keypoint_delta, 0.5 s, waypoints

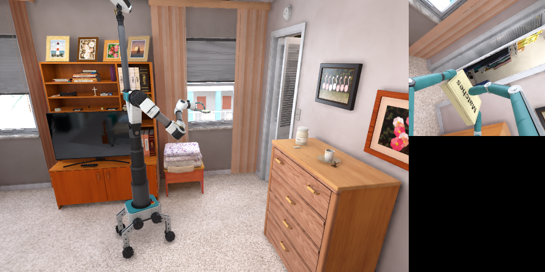R 9 438 2268, 77 24 59, 62 -50 -60, 69, tips 0 -50 199, -10 -5 188, -52 32 200. Base. Camera 669, 0 31 95, 100 0 0

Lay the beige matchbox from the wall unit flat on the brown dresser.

R500501500511490492491505510t500507499i502501500m509491500 B643419429
